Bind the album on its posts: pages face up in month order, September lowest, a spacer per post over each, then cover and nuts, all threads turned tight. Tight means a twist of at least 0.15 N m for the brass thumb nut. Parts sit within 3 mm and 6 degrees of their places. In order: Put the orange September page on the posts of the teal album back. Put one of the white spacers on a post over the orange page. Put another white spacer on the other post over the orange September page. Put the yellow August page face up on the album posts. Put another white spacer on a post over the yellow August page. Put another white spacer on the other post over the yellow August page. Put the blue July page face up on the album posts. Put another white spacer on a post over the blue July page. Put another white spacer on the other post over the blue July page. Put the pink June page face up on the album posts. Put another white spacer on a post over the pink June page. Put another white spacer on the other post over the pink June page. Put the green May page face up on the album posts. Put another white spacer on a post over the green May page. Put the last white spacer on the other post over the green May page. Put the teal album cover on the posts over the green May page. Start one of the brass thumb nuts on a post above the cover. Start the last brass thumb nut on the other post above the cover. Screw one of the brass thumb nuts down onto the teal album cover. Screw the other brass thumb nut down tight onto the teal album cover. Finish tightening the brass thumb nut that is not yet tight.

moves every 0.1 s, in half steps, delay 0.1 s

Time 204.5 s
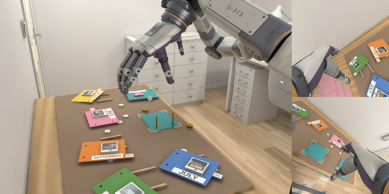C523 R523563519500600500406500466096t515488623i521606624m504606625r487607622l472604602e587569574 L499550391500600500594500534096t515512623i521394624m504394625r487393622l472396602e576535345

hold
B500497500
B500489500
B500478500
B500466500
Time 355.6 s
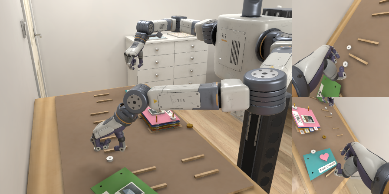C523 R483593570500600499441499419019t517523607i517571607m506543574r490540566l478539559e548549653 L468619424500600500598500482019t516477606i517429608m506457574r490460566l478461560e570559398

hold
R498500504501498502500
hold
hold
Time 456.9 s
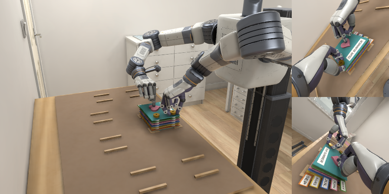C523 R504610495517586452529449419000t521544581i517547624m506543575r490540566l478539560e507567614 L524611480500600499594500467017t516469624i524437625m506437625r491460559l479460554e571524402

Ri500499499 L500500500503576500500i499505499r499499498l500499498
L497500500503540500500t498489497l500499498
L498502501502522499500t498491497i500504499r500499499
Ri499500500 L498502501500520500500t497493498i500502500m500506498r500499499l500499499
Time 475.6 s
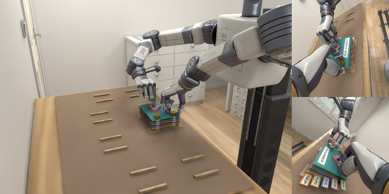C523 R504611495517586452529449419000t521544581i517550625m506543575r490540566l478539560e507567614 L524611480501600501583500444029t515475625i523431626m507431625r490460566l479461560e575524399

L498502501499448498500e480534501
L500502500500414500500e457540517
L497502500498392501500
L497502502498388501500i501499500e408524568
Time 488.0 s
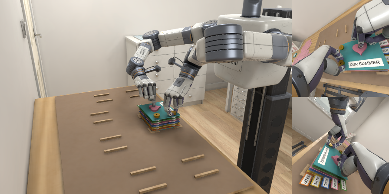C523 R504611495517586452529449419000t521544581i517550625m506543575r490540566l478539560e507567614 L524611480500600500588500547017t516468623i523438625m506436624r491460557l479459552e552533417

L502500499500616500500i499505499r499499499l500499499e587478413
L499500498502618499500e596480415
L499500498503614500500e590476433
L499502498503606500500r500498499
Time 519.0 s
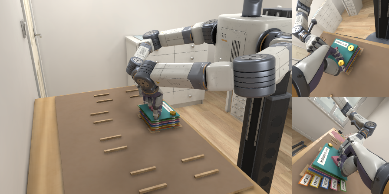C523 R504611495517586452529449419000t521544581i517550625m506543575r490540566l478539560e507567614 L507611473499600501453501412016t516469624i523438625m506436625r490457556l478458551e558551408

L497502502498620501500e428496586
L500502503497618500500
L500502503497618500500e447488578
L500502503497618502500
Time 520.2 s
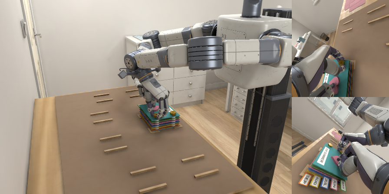C523 R504611495517586452529449419000t521544581i517550625m506543575r490540566l478539560e507567614 L507611474500600502421499561016t516468624i524438625m507436625r490457556l478458551e541544434

Lt498492498i499503499m500504498
L500500500498502501500t500498500i500501500m500501500
Lt500502500i500498500m500499500
Lt500503500i500496500m500496500
Lt499504500i500495500m500495500
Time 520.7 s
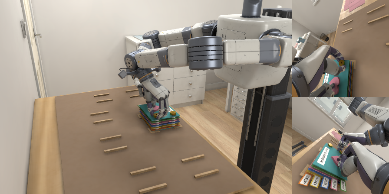C523 R504611495517586452529449419000t521544581i517550625m506543575r490540566l478539560e507567614 L507611474500600502421499562021t517471624i524435625m507435625r490457556l478458551e541544434

hold
Lt499503500
hold
Lt500501500
hold
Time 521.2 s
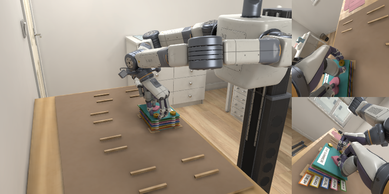C523 R504611495517586452529449419000t521544581i517550625m506543575r490540566l478539560e507567614 L507611474500600501421499562028t516474624i524432625m507431625r490457556l478458551e541543434

L499502498500492500500e500496500
L499502498500468500500e502500496
L499502498500440500500
L499502498500412500500r500501502l500501501
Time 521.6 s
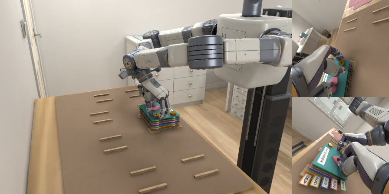C523 R504611495517586452529449419000t521544581i517551625m506543575r490540566l478539560e507567614 L507611474499600501407499536028t516475624i524432625m507431625r490457556l478458551e541544433

L500502500502394499500e517516463
L502502499502386499500l500500501
L500502500502384499500m500501500r500500501l501500501
L500502500502382499500e548508423
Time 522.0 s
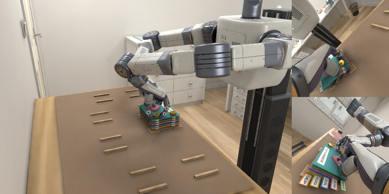C523 R504611495517586452529449419000t521544581i517550625m506543575r490540566l478539560e507567614 L507611474499600500406500465028t516475624i525432625m507431625r490458558l478459552e546548423

L499502498502384499500r500500501
L502502499502382499500l500501501e570492418
L503502500503382500500t499500500r500501504l500501504
Ri499503500 L502502499501384502500m500499500r500502503e579474429
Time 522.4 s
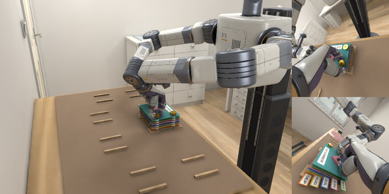C523 R504611495517586452529449419000t521544581i517551625m506543575r490540566l478539560e507567614 L507611474500600500475500403028t515475624i524432625m507432625r490459561l478460555e559547406

L499502498501388502500i499499500l500500502
L500502500502400499500r500500501l501500501
L500502500502412499500e536440481
L501500502501426502500m499500500e520422499
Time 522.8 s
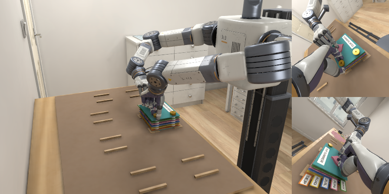C523 R504611495517586452529449419000t521544581i517550625m506543575r490540566l478539560e507567614 L507611473500600501537500407028t515475624i524432625m507431625r490459562l479460557e571537398

L501500502501446502500e504416517
L500502503500460500500r500500502l500501501
L497502500499466498500
L499502498500466500500
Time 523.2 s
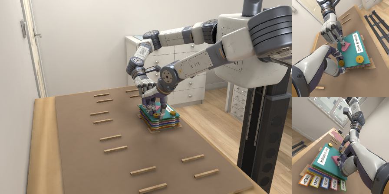C523 R504611495517586452529449419000t521544581i517551625m506543575r490540566l478539560e507567614 L507611474500600501565501424028t515475624i523432625m506431625r490459564l478461558e570521403

L502502499500466500500m501500500e490442539
L501502502500466497500
L500502503500460497500i501500500e508550468
Ri500502500 L497502500500438497500i501499500e510600446
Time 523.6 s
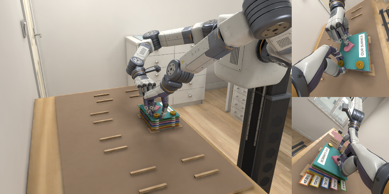C523 R504611495517586452529449419000t521544581i517551625m506543575r490540566l478539560e507567614 L508611474500600501585500448028t515475624i524432625m507431625r490459564l478461558e570518405

L496502495500420500500e499602460
L496502495500404500500t501500500
L496502501500392500500t502500500e442532536
L497502505500384500500t504500500
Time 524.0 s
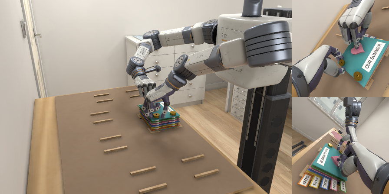C523 R504611495517586452529449419000t521544581i517550625m506543575r490540566l478539560e507567614 L507611474500600502599500516029t515475624i524431625m507431625r490459564l478461558e565532404

L497502502499382498500m499500500e417510579
Ri499503500 L500502500499384498500e422510585
L502502499499388498500t500499500i499501500m499501500r500500502l501500502e434506581
L501500502499406496500t499498500
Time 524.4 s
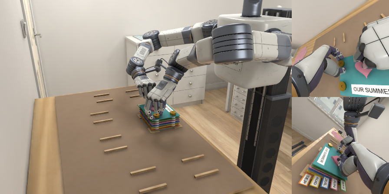C523 R504611495517586452529449419000t521544581i517550625m506543575r490540566l478539560e507567614 L507611474498600502563500577029t516475624i524431625m506431625r490459565l479461558e550534419

L500500500499432496500t500493498i499503499m500503499r500500499l500499500
L500502500500458497500t500487497i499506499m500506498r500500497l500500497e483506527
Lt500497501i500503501m501504501r500500501l500500501
Lt500505501i501502501l500500502
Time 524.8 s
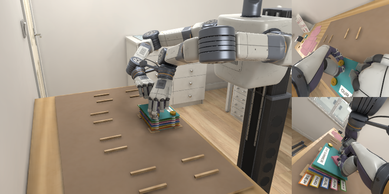C523 R504611495517586452529449419000t521544581i517551625m506543575r490540566l478539560e507567614 L507611474499600501534499594019t515469623i523435625m506435624r490460564l479461558e546536426

L499500498499500498500t500501500i500498500m500499500r500500502l500500502
L500502500t500494498i500501499m500501498r500500498l500500498
Lt501488497i499504499m500504498r500500497l501500497
Lt501487497i499506499m500506499r500500497
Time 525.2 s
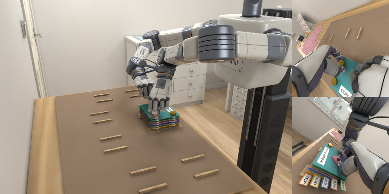C523 R504611495517586452529449419000t521544581i517550625m506543575r490540566l478539560e507567614 L507611474500600501534499594019t515469623i523435625m506435624r490460564l478461558e546536426

Li499506498m500506498r500500497l501499497
Li499507498m499506498r500500497
Lt501489497m499506498r500500497l501499498
L499500498500516500500r500500497l500500498
L499500498500542500500l500500498
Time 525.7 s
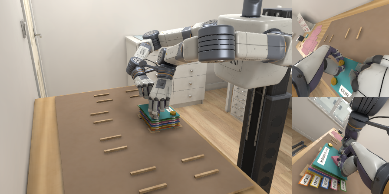C523 R504611495517586452529449419000t521544581i517551625m506543575r490540566l478539560e507567614 L507611474500600501538499593017t515468624i523436625m506437625r490460560l479460554e546535425

L499502498501572502500t501488497r500499497l500500498
L500502500501596502500e548478438
L502500499501610502500
L500502500498616501500t500488496i500505499r499499499l500499499e573486421
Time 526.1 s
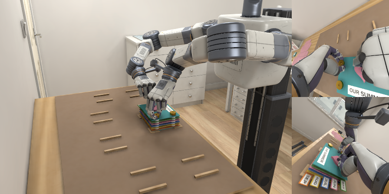C523 R504611495517586452529449419000t521544581i517550625m506543575r490540566l478539560e507567614 L507611474500600501586499551016t516468624i523437625m505437625r490459557l479460552e555532413

L499502498498614501500
L499502498500614500500e574486439
L499502498501598502500m501505498r500499499l500499499
L500502500501578502500e535476483
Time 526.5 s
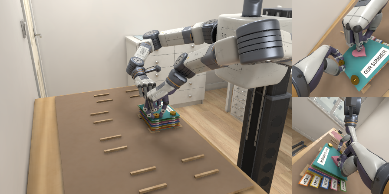C523 R504611495517586452529449419000t521544581i517550625m506543575r490540566l478539560e507567614 L508611474500600500597500475016t516468624i524437625m506437625r490458556l478459551e569529401

L498502501503560500500
L498502501502552499500e501448520
L498502501500550500500
L498502501500548500500e494476515
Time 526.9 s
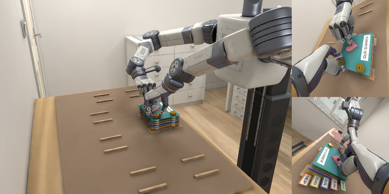C523 R504611495517586452529449419000t521544581i517550625m506543575r490540566l478539560e507567614 L508611473500600501582500443016t516468623i524437625m506436625r490457556l478458551e571519404

L498502501500542500500
L498502501500542500500
L498502501500542500500
L500500500501542502500
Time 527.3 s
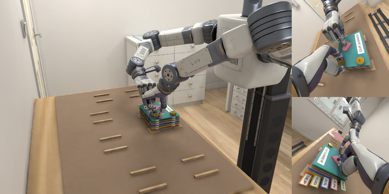C523 R504611495517586452529449419000t521544581i517550625m506543575r490540566l478539560e507567614 L507611473500600501561501420016t516469624i524437625m506437624r490457556l478458551e572528400

L500500500500548500500
L498502501500564500500
L498502501500582500500e467560513
L498502501498596501500
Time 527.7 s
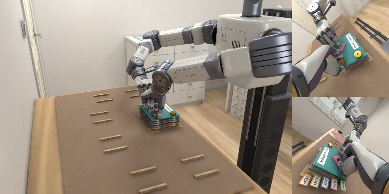C523 R504611495517586452529449419000t521544581i517550625m506543575r490540566l478539560e507567614 L507611473500600501517501401016t516468623i524437625m506437625r490457556l478458551e569542399

L498502501498610501500e433538551
Ri499504500 L498502501500614500500
L498502501500616500500t499488497e425514576
L498502501498618501500
